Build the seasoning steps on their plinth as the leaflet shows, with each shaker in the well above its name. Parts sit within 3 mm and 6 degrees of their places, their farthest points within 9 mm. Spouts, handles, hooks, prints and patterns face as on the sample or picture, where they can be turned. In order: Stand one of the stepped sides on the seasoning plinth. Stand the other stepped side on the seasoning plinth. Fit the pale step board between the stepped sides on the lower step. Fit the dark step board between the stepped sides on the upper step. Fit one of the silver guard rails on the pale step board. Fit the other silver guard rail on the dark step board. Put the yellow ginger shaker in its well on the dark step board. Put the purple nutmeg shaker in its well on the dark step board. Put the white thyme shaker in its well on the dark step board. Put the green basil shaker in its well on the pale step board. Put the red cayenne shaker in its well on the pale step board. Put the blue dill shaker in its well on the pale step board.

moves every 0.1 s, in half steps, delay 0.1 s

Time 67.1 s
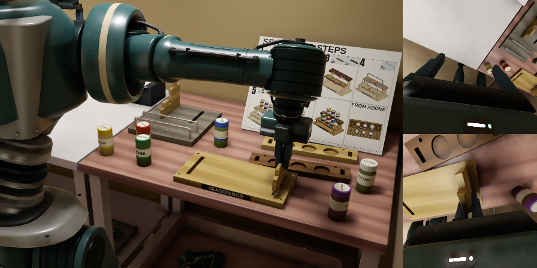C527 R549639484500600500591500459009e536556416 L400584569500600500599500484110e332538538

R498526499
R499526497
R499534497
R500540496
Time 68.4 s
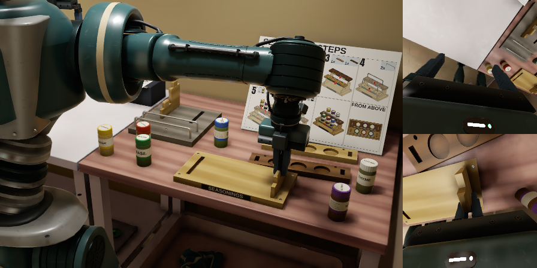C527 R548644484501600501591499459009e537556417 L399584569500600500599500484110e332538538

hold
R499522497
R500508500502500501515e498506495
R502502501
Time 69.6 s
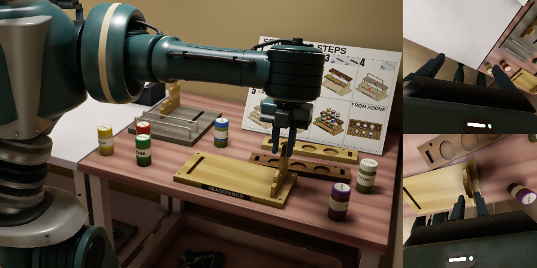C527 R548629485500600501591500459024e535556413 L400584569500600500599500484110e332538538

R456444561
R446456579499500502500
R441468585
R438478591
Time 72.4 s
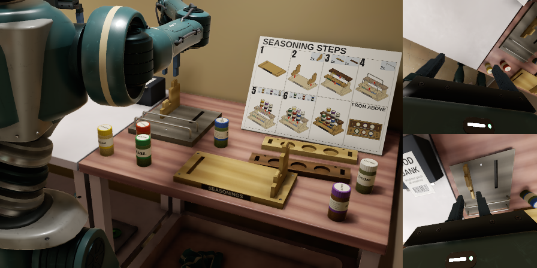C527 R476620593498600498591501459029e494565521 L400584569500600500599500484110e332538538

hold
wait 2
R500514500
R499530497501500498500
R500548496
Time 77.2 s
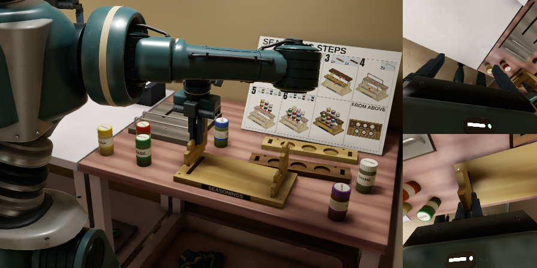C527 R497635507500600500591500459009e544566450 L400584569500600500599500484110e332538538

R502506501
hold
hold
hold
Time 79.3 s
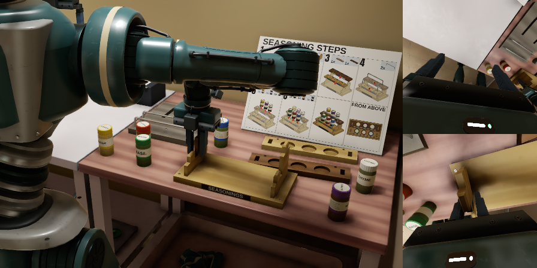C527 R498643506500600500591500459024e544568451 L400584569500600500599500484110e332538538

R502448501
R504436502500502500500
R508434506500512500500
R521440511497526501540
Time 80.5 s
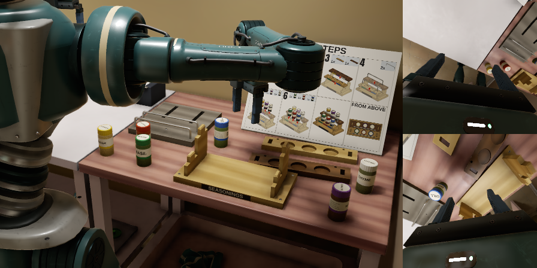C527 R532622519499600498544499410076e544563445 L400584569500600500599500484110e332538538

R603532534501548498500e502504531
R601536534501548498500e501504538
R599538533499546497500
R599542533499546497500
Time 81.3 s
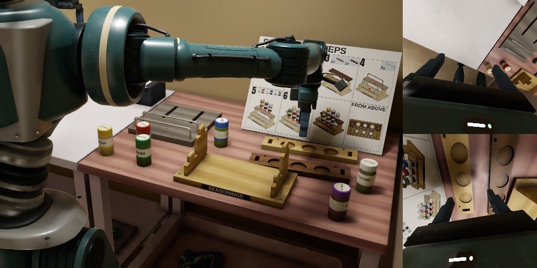C527 R573638532498600498478498402076e542568465 L400584569500600500599500484110e332538538

R530522511499516497500
R510512507501506498500
hold
hold
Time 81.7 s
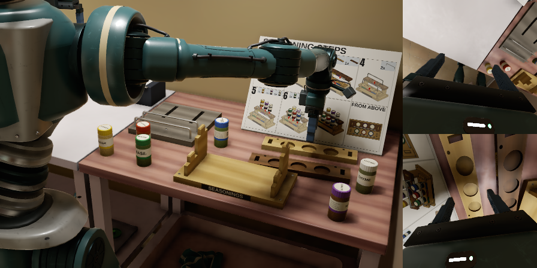C527 R578642533499600498468498405076e540571473 L400584569500600500599500484110e332538538

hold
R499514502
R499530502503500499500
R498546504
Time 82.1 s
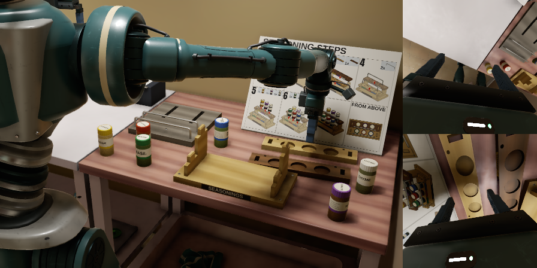C527 R578644534499600498468498405076e540571473 L400584569500600500599500484110e332538538

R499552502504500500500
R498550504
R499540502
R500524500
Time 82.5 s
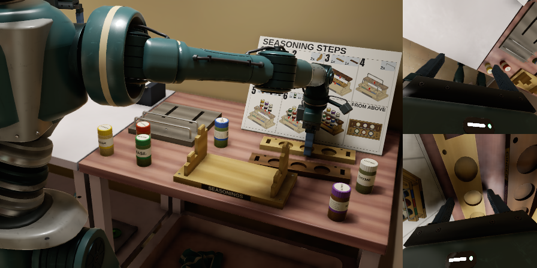C527 R578654534499600500468500405076e538576474 L400584569500600500599500484110e332538538

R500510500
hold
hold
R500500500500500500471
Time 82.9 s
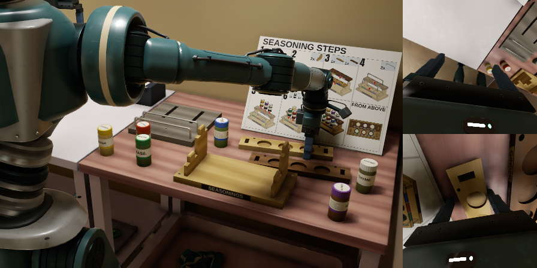C527 R578656534499600501468500405076e538577476 L400584569500600500599500484110e332538538

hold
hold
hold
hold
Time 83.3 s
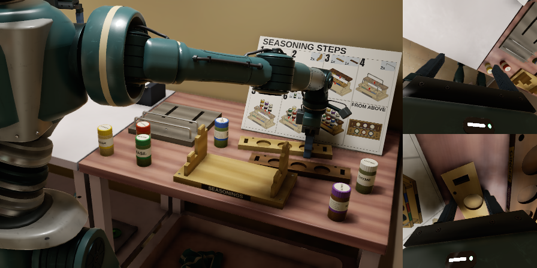C527 R578656534499600500468500405060e538577476 L400584569500600500599500484110e332538538

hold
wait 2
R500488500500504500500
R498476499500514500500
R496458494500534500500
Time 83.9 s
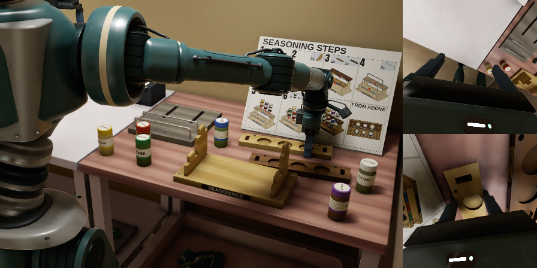C527 R578655534499600500467500405057e538577475 L400584569500600500599500484110e332538538

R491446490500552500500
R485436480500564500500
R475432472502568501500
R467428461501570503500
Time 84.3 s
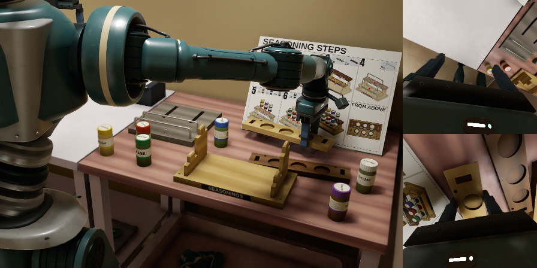C527 R576645532500600500438500421057e541571468 L400584569500600500599500484110e332538538

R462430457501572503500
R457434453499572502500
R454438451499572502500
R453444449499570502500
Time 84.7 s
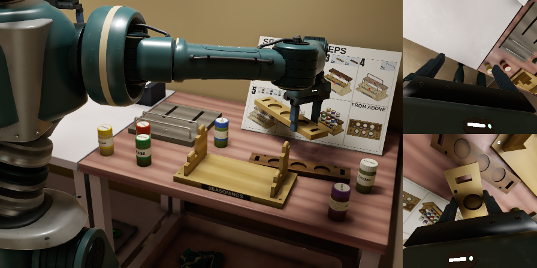C527 R568631523500600501408500462057e544565453 L400584569500600500599500484110e332538538

R451452448501570503500
R450460450501572503500
R450466450499572502500
R450472450499572502500e491492446
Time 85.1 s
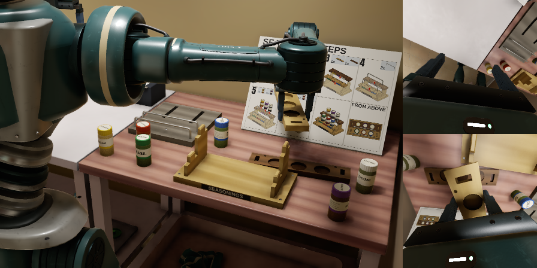C527 R558620512500600501401500512057e543561439 L400584569500600500599500484110e332538538

R452478450501572503500e489496445
R453484453501570503500e488498447
R453488453499570502500e486496452
R452494455500570500500e485498454
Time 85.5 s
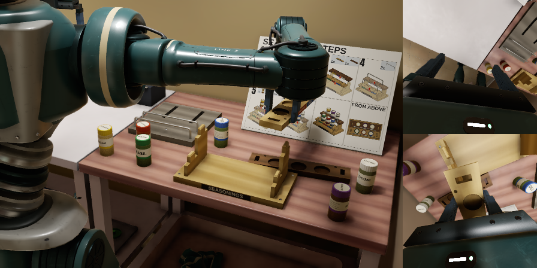C527 R548615502500600501419499559057e541560427 L400584569500600500599500484110e332538538

R454500456500572500500e483494455
R458506457499572502500e484496458
R459512458499572502500
R460518463500570500500
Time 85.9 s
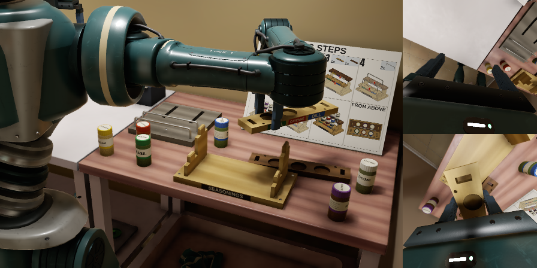C527 R538615492500600500459500591057e537559418 L400584569500600500599500484110e332538538

R463528464500570500500
R468540468500570500500
R473550473500568500500
R482554481500556500500
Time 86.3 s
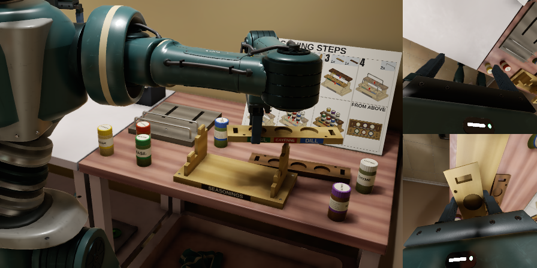C527 R530621485500600500509500600057e534557411 L400584569500600500599500484110e332538538

R490550489500542500500e500504500
R495534496500524500500
R497516501500510500500
R500506500
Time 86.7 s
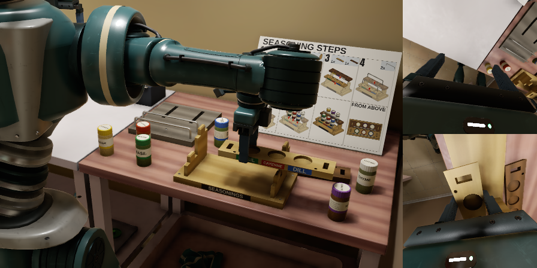C527 R528631482499600500540500592057e533557410 L400584569500600500599500484110e332538538

R500504500
hold
hold
hold
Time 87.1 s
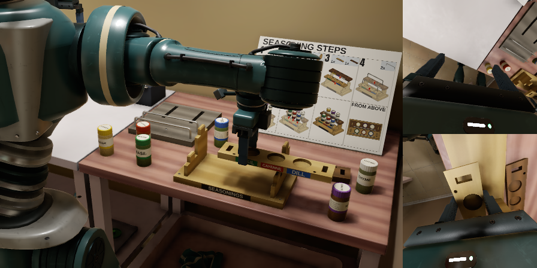C527 R527632482499600500541500591057e534557411 L400584569500600500599500484110e332538538

R490500507
R478502514499502497500
R462506522
R453510527
R464518521
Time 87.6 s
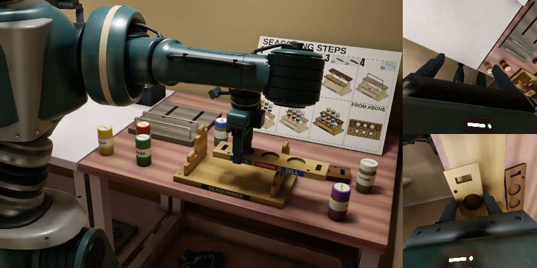C527 R523633485500600500541500591057e536557414 L400584569500600500599500484110e332538538

R479524513
R492526503
R498526499
R500524500
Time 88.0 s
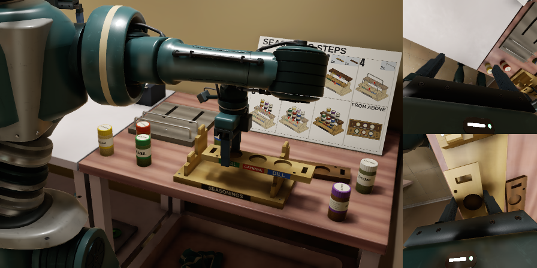C527 R518637488500600500541500591057e539558421 L400584569500600500599500484110e332538538

R500526500
R498530499
R498530499
R497528497
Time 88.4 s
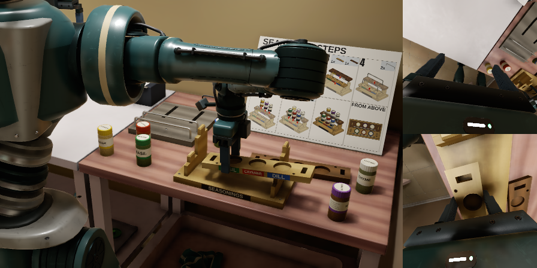C527 R518642488503600499541500591057e540559423 L400584569500600500599500484110e332538538

R497526497
R497520497
hold
hold
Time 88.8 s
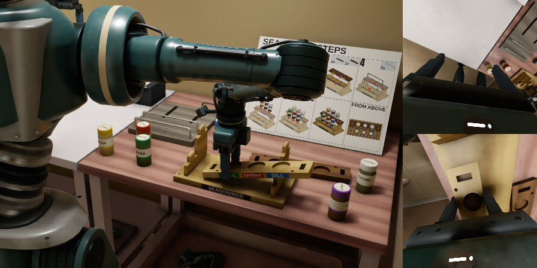C527 R518646488503600499541500591057e540559425 L400584569500600500599500484110e332538538

hold
R495488498505502513500
R492472499508502521500e484496456
R491452500511502525500
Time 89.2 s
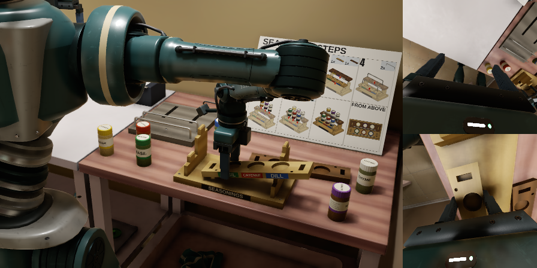C527 R518644488498600501541500591057e540559424 L400585569500600500599500484110e332538538

R483442504510500522500
R466450513508498517500
R451470522505498509500
R446486524
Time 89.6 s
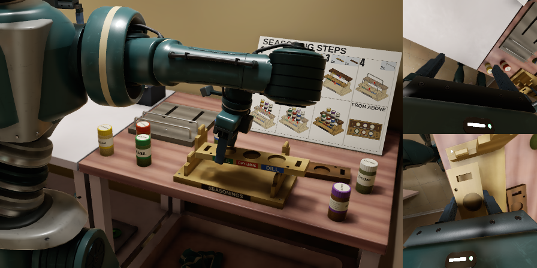C527 R513634489484598508541500591057e536558415 L400584569500600500599500484110e332538538

R449494521
R466498513
R486500507
R497502503
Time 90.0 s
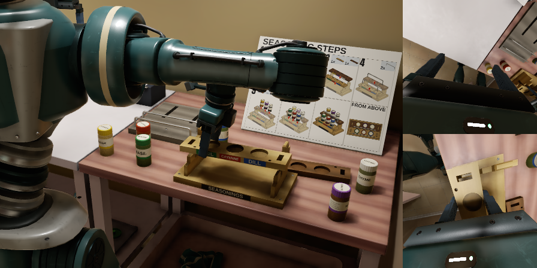C527 R504633493483598508541500591057e539559421 L400584569500600500599500484110e332538538

hold
R500502500
hold
hold
hold
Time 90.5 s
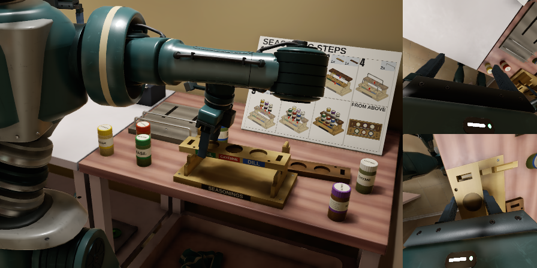C527 R504634493483598508541500591057e539559422 L400584569500600500599500484110e332538538

hold
R499508502502500505500
R500518504503500508500
R501524503502500505500
R501522503
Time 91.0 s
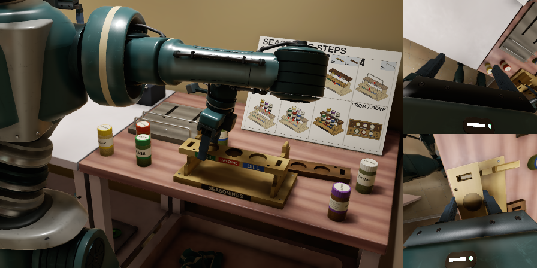C527 R504636494480597509541500591057e539559422 L400584569500600500599500484110e332538538

R499520502
R498520499500500500500
R500520500
R501524498
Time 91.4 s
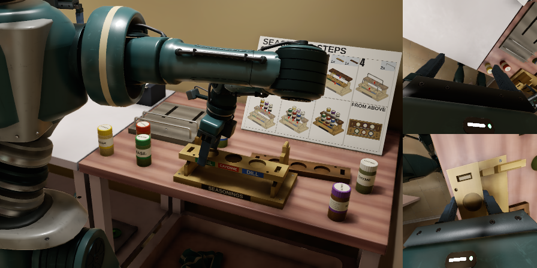C527 R503640494479597510541499591057e540559424 L400584569500600500599500484110e332538538

R501522498
R501522498
R502516496
R502514496
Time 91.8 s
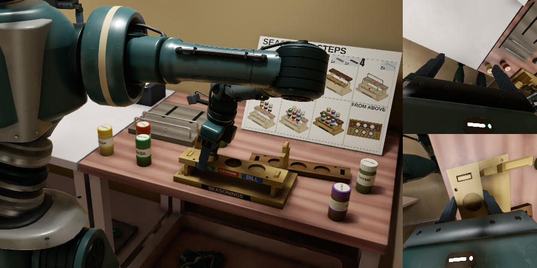C527 R503643494479597511541499591057e540559425 L400584569500600500599500484110e332538538

hold
hold
R500518496
R501524494
R501528492
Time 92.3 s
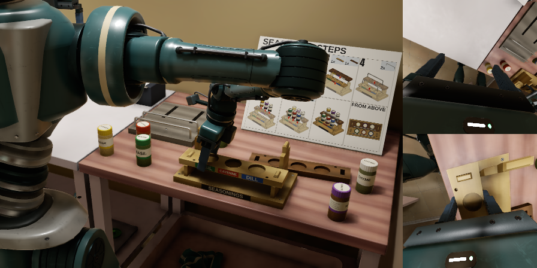C527 R503643494479597511541499591057e540559425 L400584569500600500599500484110e332538538

R501534492
hold
hold
R501518494
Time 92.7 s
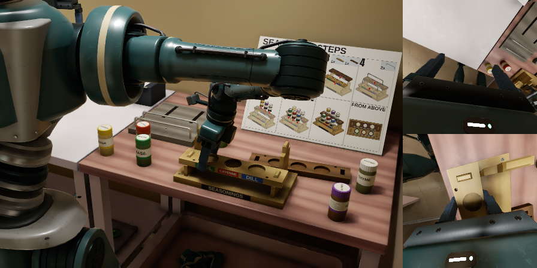C527 R503643494479597510541500591057e540559426 L400584569500600500599500484110e332538538

R501506498498500499515
R501502498
R500496500
R499482502e499504488
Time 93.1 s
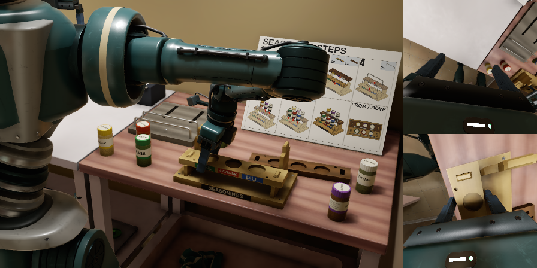C527 R504644494479597509541500591071e540560426 L400584569500600500599500484110e332539538

R501470503
R505462502
R516458503500498500504
R539452511499498497500
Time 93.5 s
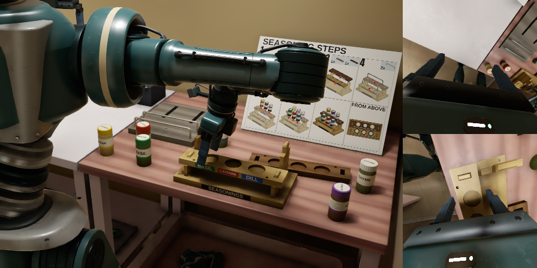C527 R504637494479597509541500591072e540560423 L400584569500600500599500484110e332539538

R563446517498498495500
R579446519497496492500
R590452520497496492500
R596458520497496492500
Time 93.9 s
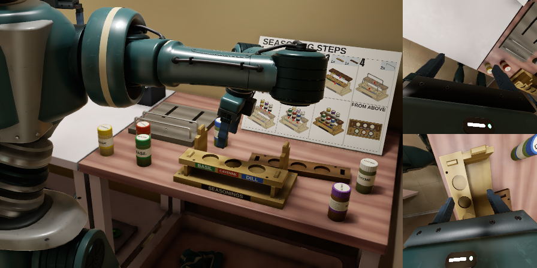C527 R518626498483598507539500592076e539559421 L400584569500600500599500484110e332539538

R600466520495496491500
R603476519496494489500
R606488518496494489500
R606502516496494489500
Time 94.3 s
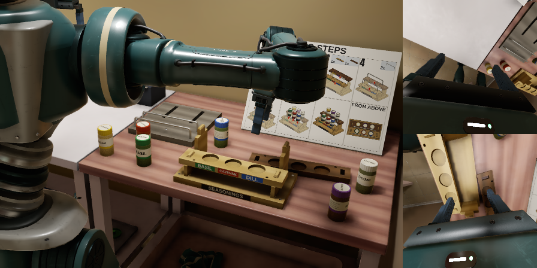C527 R539620502489599504535500594076e540560424 L400584569500600500599500484110e332539538

R605514515496494489500
R601530514494494489500
R595546511496496489500
R582564508495496491500
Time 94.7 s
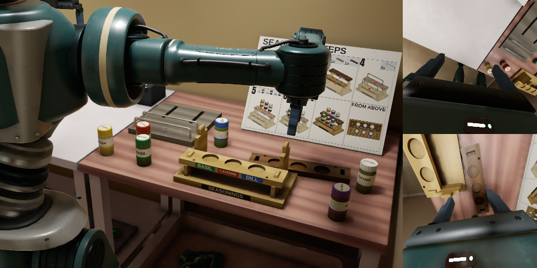C527 R561624505495600500531501595076e542560432 L400584569500600500599500484110e332539538

R564576504497496492500
R539572502
R520558500
R506534501
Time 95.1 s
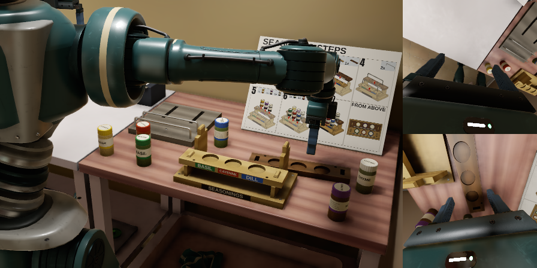C527 R572638506498600498529502596076e544563440 L400584569500600500599500484110e332539538

R502514501
hold
R498502499
hold
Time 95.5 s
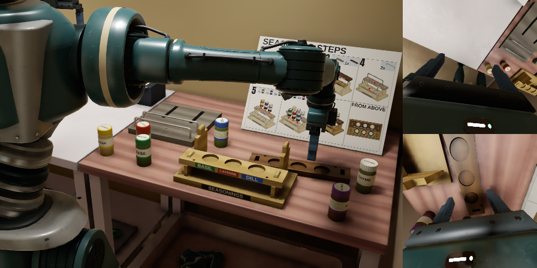C527 R573641506499600499529501596076e544564442 L400584569500600500599500484110e332539538

hold
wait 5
R500514500e500490509 Le499492502
R501530503501500498500
R500548504
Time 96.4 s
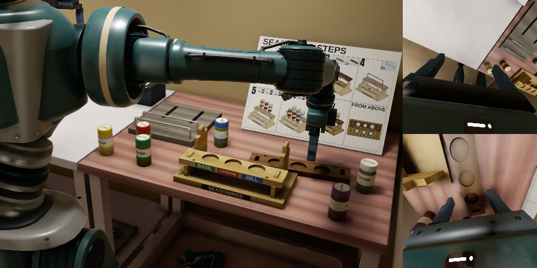C527 R572642506499600499530502596076e544563442 L400584569500600500599500484110e332538538

R501558503
R501552503
R500542500
R500526500
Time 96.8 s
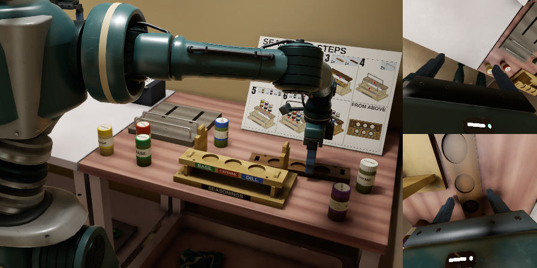C527 R573652506500600499530501596076e544565446 L400585569500600500599500484110e332538538

hold
R500502500
R500500500502500501472
R500500500
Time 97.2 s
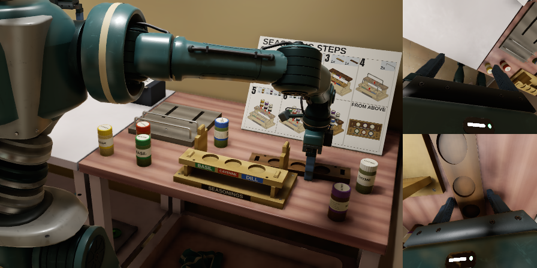C527 R573656506500600499530501595076e544566447 L400584569500600500599500484110e332538538

hold
hold
hold
hold
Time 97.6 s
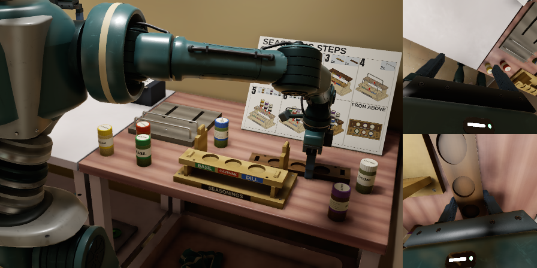C527 R573656506499600500530500595057e544566447 L400584569500600500599500484110e332538538

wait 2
R499484502500498500500
R498464504500492500500
R490438513500472500500
R479420519500450500500
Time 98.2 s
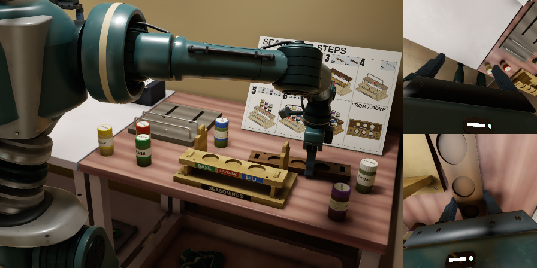C527 R572652507499600500527500596057e544565446 L400584569500600500599500484110e332538538

R471414527499434502500
R468422528499430502500
R464430528499430502500
R463436525500430500500
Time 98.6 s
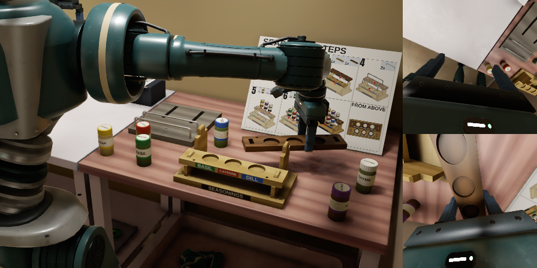C527 R567636512499600500485500599057e544562444 L400584569500600500599500484110e332538538

R460440522500428500500
R457446518500428500500
R453450517499428502500
R451456513499428502500
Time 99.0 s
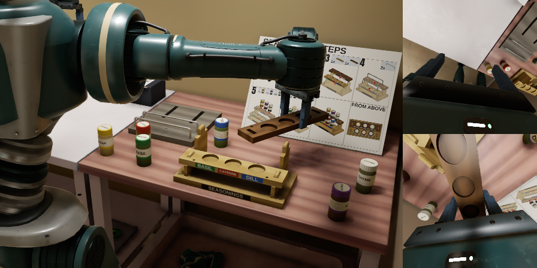C527 R559623516500600500438500578057e544561444 L400584569500600500599500484110e332538538

R446462509501428503500
R440468502500428500500
R434478495500428500500
R431486489499428502500
